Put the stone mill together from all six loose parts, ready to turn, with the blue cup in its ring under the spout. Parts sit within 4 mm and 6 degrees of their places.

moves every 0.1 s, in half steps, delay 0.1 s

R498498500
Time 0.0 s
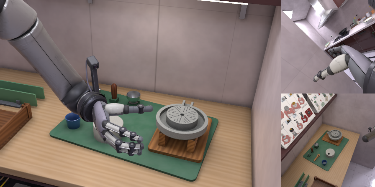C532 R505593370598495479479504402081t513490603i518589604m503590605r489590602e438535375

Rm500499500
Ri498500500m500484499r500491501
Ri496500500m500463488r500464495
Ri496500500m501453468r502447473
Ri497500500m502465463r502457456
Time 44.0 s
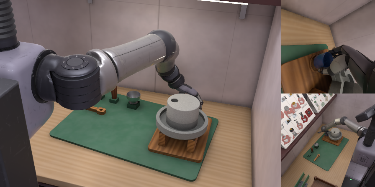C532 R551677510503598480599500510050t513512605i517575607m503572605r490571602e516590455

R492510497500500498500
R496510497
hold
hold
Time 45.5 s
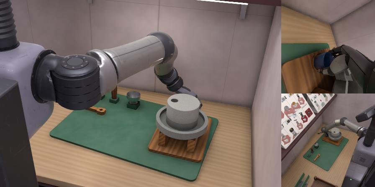C532 R550680510503598480599499510052t512510605i517575607m503574606r490571602e515591456

R498500498t500496500i500504500m500503500r500505500
Rt500487500i500506499m500508500r500510500
Rt500487500i500507498m500508500r500509500
Ri500507498
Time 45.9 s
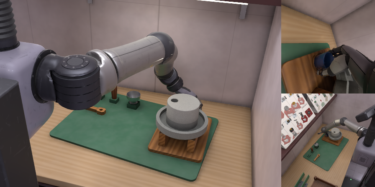C532 R550680510503598480599499510067t512502605i517582606m503580606r490580603e515591456

Ri500505499
Ri500502500
R497494510i500498500
R494490527i500497500
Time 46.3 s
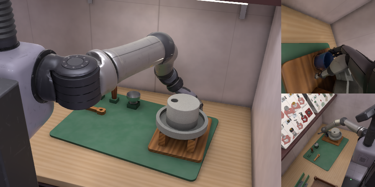C532 R550680510503598480599499510077t512495605i517586605m503584606r490583602e515591456

R491486547
R488482563
R468478562508504501500
R437476553518508503500
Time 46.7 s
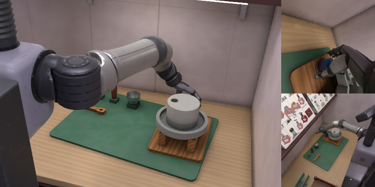C532 R549678518503598480599499510074t512495605i517580607m503584606r490583602e511595459

R409472541528512502500
R390470530534516501500
R383470524538518502500
R379472522540518502500
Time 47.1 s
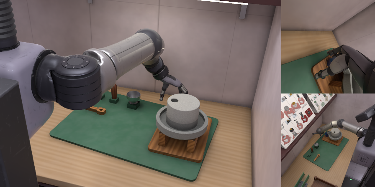C532 R535674526501600496600499503074t512495605i517580607m503584606r490583602e507592462

R377472522540518502500
R375472521538518500500
R380472520537518498500
R384476521537516498500
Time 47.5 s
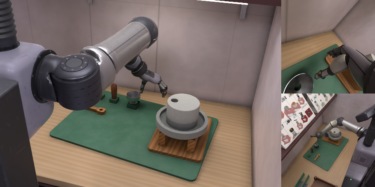C532 R514670531502598518600500492074t512495605i517580607m503584606r490583602e504583464

R403488515531514499500
R431504512522510499500
R459512506
R481510503506502499500
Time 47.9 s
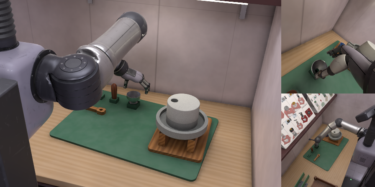C532 R500668534505594533599500485074t512495605i517580607m503584606r490583602e496581467

hold
hold
hold
R498516498
R498534498
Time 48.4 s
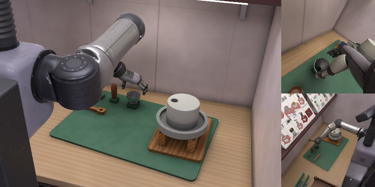C532 R498669535506593536599500484074t512495605i517580607m503584606r490583602e495583468

R498544498498500500500
R498542500
R498528500
hold
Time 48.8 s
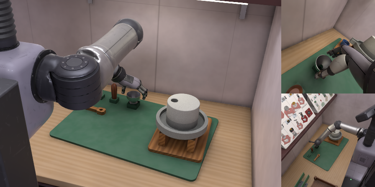C532 R498675535506593535599500484074t512495605i517580607m503584606r490583602e493587469

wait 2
R498498498
hold
Rt501505500i501503499m500496500r500496500
hold
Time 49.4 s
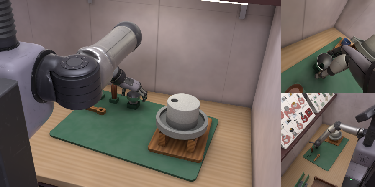C532 R498678535506594535599500484074t512495605i517580607m503584606r490583602e493589469

Rt500504500m500496500r500496500
Rt500504500m500496500r500496500
Rt500504500m500496500r500496500
Rt500504500i500507498m500495500r499496500
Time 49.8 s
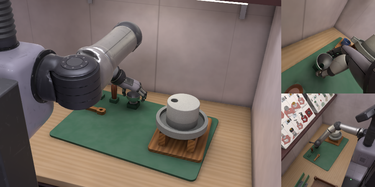C532 R498678535506594535599500484066t513501605i518579607m503579606r490579602e493589469

Rt500504500i500508498m500495500r499496500
Rt500504500m500495500r500495500
Rt500504500m500495500r500495500
Rt500504500m500495500r500495500
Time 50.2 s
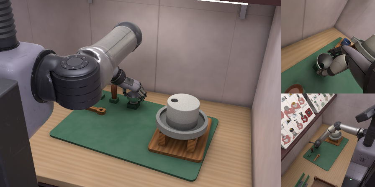C532 R498678535506594535599500484062t513505605i518586605m503573606r489573602e493589469

Rt500503500i500498501m500499500r500503500
Rt500508500i500495502m500498500
Rt500514499i500492502m500496499
hold
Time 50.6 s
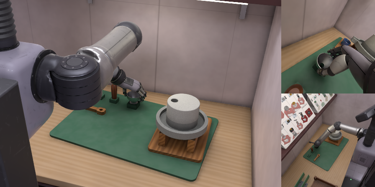C532 R498678535506594535599500484058t513507605i518583606m503573606r489574602e493589469

R498488498t500512499i500496501m501493499r500499500
R500470498t499512499i500498500m501491499
R500448498i500499500
R500428498500502498500m500490499r500499500
